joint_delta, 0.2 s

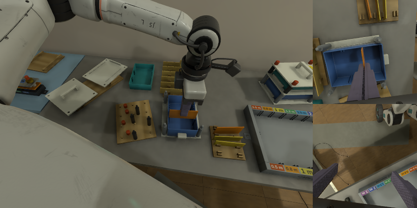R joints 139 88 -116 116 -78 109 -132, 329 -425 218, 0 0 -100, 30 95 0, 128. L joints 103 27 -107 103 -81 77 8, 432 91 93, 0 0 -100, -91 -42 0, 2. Torso joints 333. Base. Head 29 52. Camera 136 36 495, 54 30 -78, 48 -88 0

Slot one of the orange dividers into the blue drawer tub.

L493499496500493494503499 B500500500
